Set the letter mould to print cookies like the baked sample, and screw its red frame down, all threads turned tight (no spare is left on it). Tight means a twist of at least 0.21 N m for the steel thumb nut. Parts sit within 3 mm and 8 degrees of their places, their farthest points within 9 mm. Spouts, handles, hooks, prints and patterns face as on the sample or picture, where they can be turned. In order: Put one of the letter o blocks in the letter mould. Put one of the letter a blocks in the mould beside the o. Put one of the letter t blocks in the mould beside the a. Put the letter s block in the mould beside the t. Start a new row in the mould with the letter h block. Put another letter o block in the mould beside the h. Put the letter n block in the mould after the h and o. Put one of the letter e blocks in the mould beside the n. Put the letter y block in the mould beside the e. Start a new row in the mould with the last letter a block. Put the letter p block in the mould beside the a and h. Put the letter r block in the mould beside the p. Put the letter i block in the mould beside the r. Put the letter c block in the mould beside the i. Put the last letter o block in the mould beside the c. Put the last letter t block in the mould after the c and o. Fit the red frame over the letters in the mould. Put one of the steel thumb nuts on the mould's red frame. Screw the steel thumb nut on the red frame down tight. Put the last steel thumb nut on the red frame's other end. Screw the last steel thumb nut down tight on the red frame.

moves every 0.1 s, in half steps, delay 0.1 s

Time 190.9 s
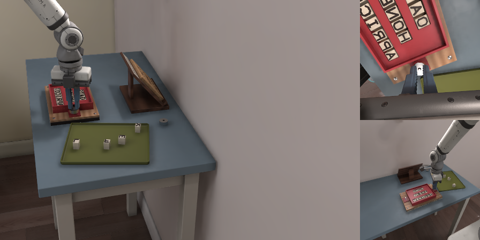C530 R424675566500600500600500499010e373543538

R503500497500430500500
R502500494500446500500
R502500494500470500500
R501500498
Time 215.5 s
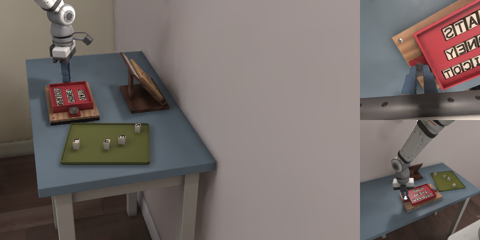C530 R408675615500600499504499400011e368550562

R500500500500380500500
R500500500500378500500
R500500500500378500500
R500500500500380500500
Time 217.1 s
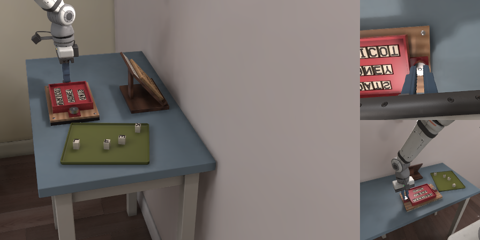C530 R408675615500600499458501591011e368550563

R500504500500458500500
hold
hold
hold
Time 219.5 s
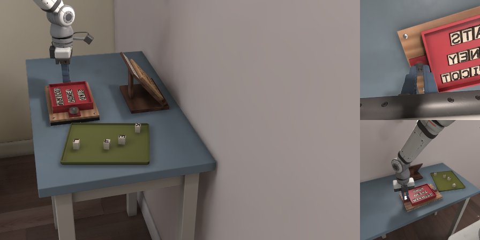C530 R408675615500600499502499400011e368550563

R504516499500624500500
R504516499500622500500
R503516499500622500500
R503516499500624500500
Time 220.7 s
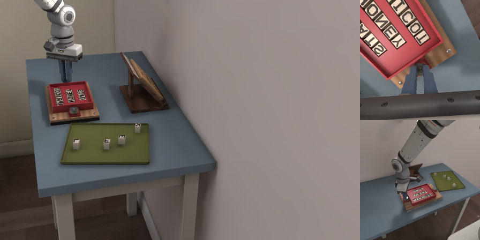C530 R408675615500600500403500523011e368550563

R500500500500380500500
R500500500500378500500
R500500500500380500500
R500500500500380500500
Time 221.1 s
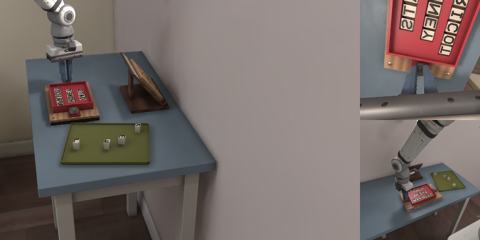C530 R408675615500600499425499434011e368550563

R500500500500378500500
R500500500500378500500
R500500500500380500500
R500500500500380500500
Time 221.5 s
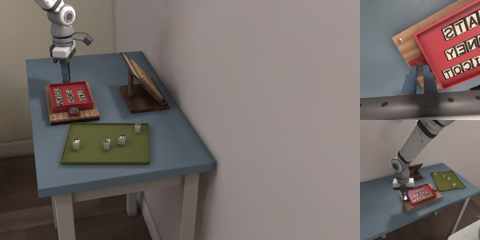C530 R408675615500600499504499400011e368550563

R500500500500380500500
R500500500500378500500
R500500500500378500500
R500500500500380500500
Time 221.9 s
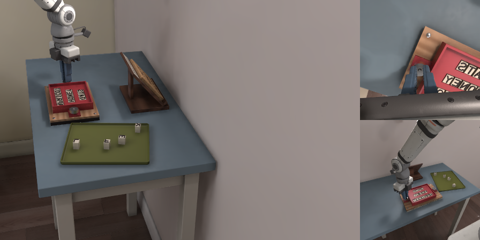C530 R408675615500600499573500432011e368550563

R500500500500380500500
R500500500500380500500
R500500500500378500500
R498500499500378500500
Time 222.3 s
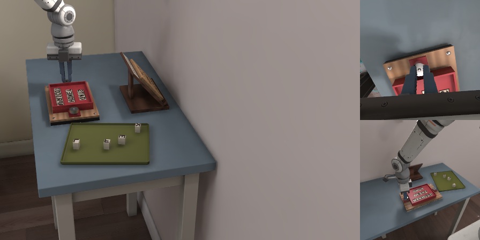C530 R408675615500600499597501524011e368550563

R498500499500380500500
R500500500500380500500
R500500500500378500500
R500500500500378500500
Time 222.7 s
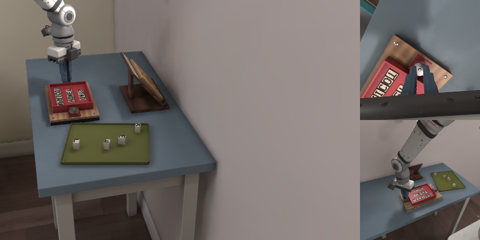C530 R408675615499600499542501591011e368550563

R500498500500380500500
R500500500502384501500
R500504500502402501500
R501506498500426500500
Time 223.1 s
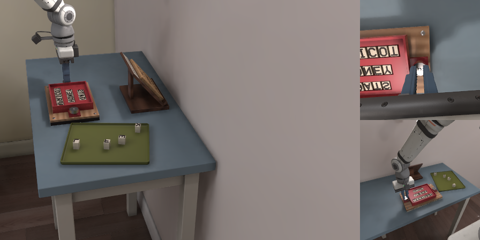C530 R408675615499600499458500591011e368550563

R500504500500458500500
hold
R500502500500498500500
hold
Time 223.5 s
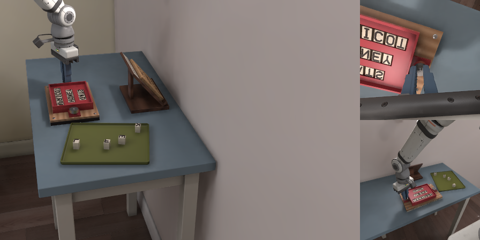C530 R408676615499600499436500577011e369550563

R500504500500506500500
R500510500500528500500
R500516500500556500500
R500516500500588500500
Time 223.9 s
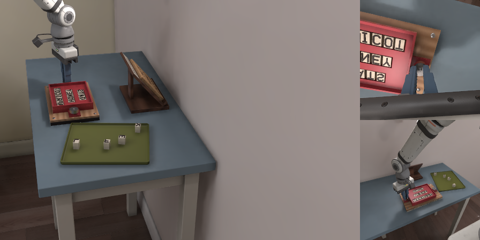C530 R408676615500600499446500584011e369550563

R500516500500612500500
R500516500500622500500
R500516500500624500500
R500516500500624500500
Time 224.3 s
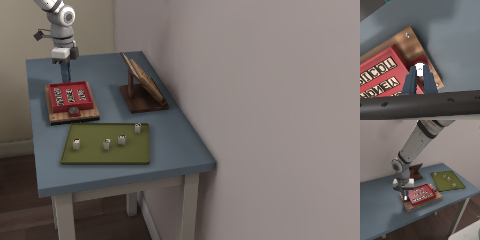C530 R408676614500600499511501599011e369550563

R501516503500624500500
R501516503500624500500
R501516503500624500500
R501516503500624500500
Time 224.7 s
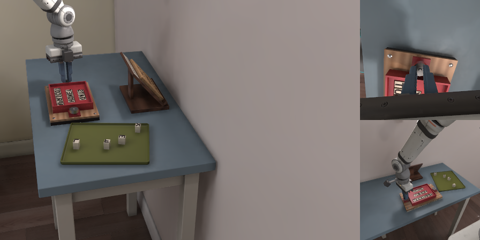C530 R408676614500600499585501553011e369551563

R502516501500624500500
R502516501500624500500
R502516501500624500500
R502516501500624500500
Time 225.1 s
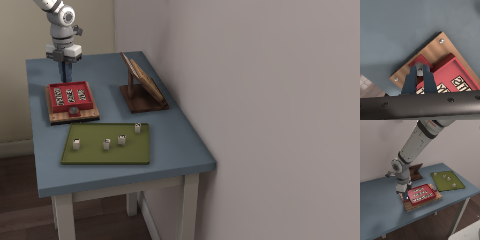C530 R408676614500600499590500457011e369551563

R504516501500624500500
R504516501500624500500
R504516501500624500500
R503516499500624500500
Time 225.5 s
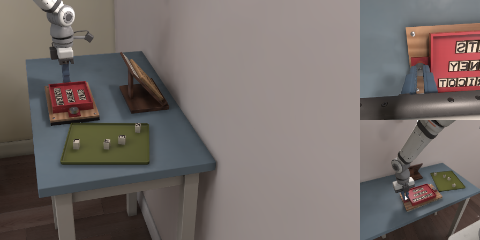C530 R408676615500600499534500406011e369551563

R503516499500622500500
R503516499500622500500
R503516499500624500500
R503516499500624500500
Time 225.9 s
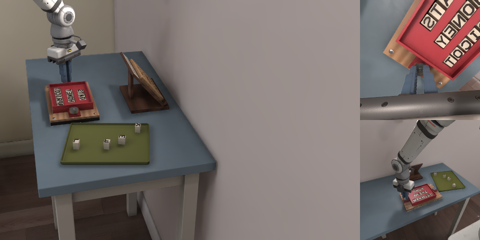C530 R408676615500600499440499420011e369551563

R503516499500624500500
R503516499500624500500
R501516498500620500500
R501510498500602500500
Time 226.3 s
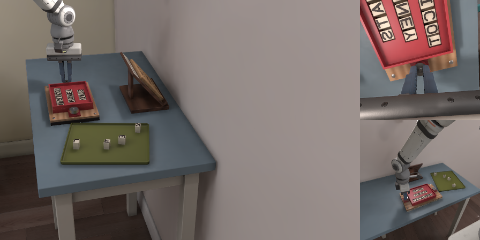C530 R408676615500600500400500496011e369551563

R501506498500574500500
R501500498500518500500
R500496500500462500500
R500496500500418500500
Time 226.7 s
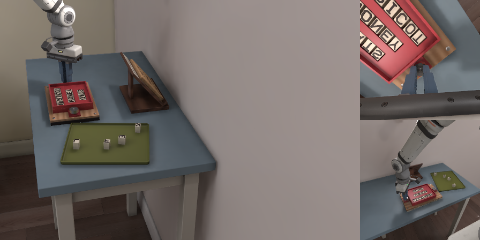C530 R408676615500600499404500529011e368550563

R500498500500392500500
R500500500500382500500
R500500500500380500500
R500500500500378500500
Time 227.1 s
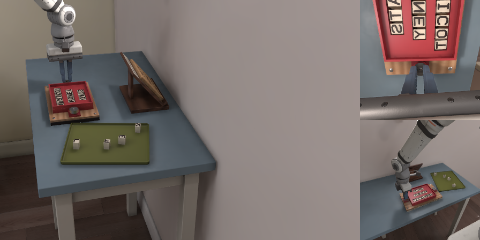C530 R408675615500600499412499453011e368550563

R500500500500378500500
R500500500500378500500
R500500500500380500500
R500500500500380500500
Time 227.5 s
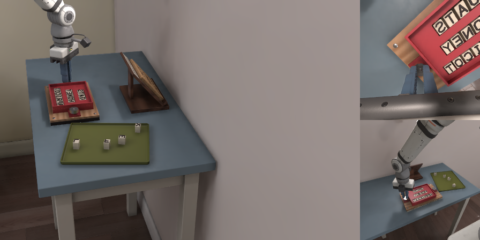C530 R408675615500600499482499402011e368550563

R500500500500380500500
R500500500500378500500
R498500499500378500500
R498500499500380500500
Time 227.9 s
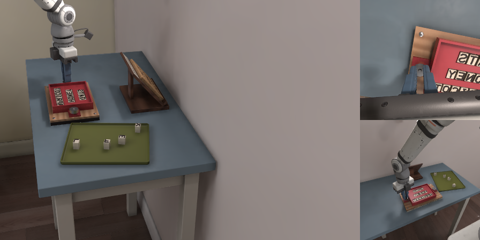C530 R408675615500600500565500424011e368550563

R500500500500380500500
R500500500500378500500
R501500498500378500500
R501500498500380500500
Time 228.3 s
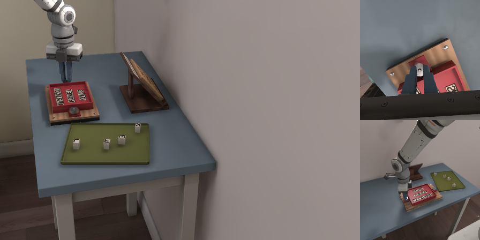C530 R408675615500600500600501503011e368550563

R500500500500380500500
R500500500500378500500
R500500500500378500500
R500500500501380498500
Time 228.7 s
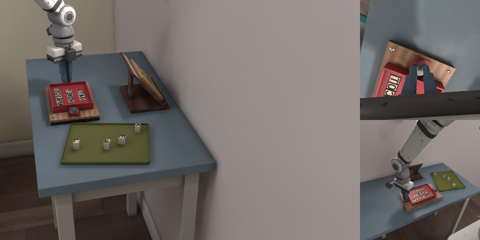C530 R408675615499600499561501580011e368550563

R500500500501380498500
R500498500500380500500
R500500500500382500500
R500504500500400500500
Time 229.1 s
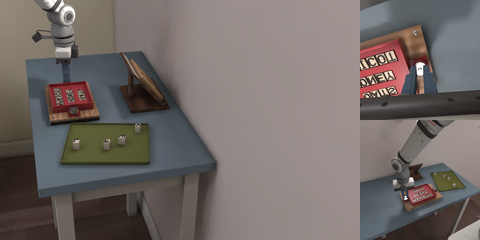C530 R408675615500600499488501599011e368550563

R498506499500426500500
R500504500500460500500
R500502500500486500500
hold
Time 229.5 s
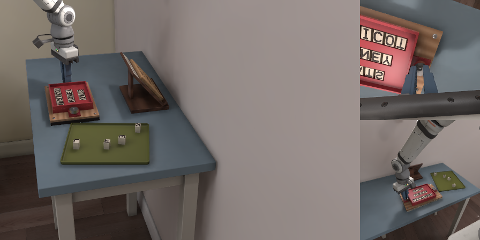C530 R408676615500600499437501578011e368550563

hold
R500510500500528500500
R500516500500560500500
R500516500499590502500
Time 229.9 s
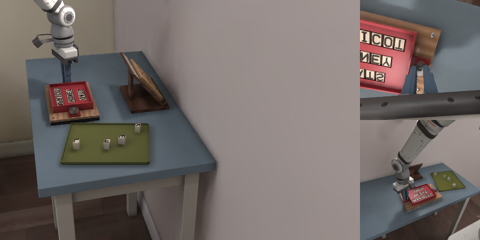C530 R408676615500600500446500584011e369551563

R500516500499606502500
R500516500500588500500
R500516500500560500500
R500516500500546500500
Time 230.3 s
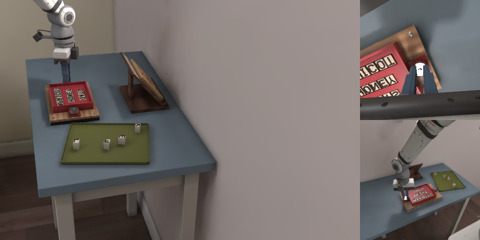C530 R408676615500600499506501600011e369551563

R500516500500544500500
R500516500500542500500
R499516502500548500500
R499516502500576500500
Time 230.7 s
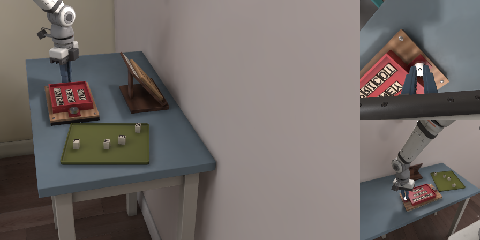C530 R408676614500600499532501595011e369551563

R499516502500600500500
R499516502500586500500
R499516502500560500500
R501516503500546500500
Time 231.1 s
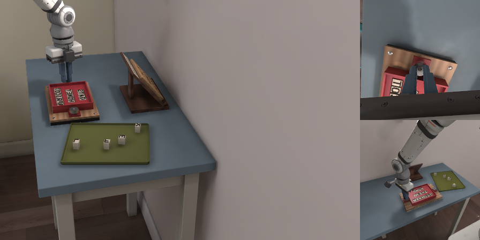C530 R408676614500600499581500558011e369551563

R501516503500544500500
R501516503500544500500
R501502503500484500500
hold
